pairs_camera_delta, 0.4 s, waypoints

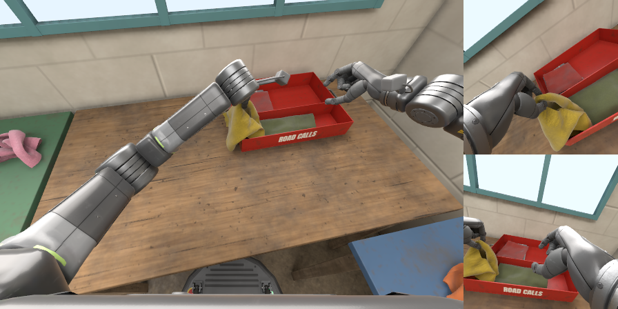R 265 -170 521, -49 14 86, 3 -98 18, 22, tips 15 22 124, 16 74 126, 6 44 74, -10 40 66, -21 39 59. L 38 -163 618, 12 41 90, 11 90 -42, 0, tips 16 -39 123, 17 -53 124, 7 -45 63, -10 -43 56, -22 -41 51. Base. Head 0 52. Camera 1370, 0 -58 -81

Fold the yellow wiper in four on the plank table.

R: position x=+0 y=+0 z=+0 grip=+1 thumb thumb_x=+0 thumb_y=+0 thumb_z=+0 index index_x=+0 index_y=+0 index_z=+0 middle middle_x=+0 middle_y=+0 middle_z=-1 ring ring_x=+0 ring_y=+0 ring_z=+0 little little_x=+0 little_y=+0 little_z=+0 | L: position x=-5 y=-27 z=-51 rotation rx=+5.5 ry=-0.3 rz=-0.4 thumb thumb_x=+1 thumb_y=-17 thumb_z=-7 index index_x=+3 index_y=+16 index_z=-7 middle middle_x=+0 middle_y=+0 middle_z=+0 ring ring_x=+0 ring_y=+0 ring_z=+0 little little_x=+0 little_y=+0 little_z=+0 | base forward=+0 left=+0 turn_left=+0.0
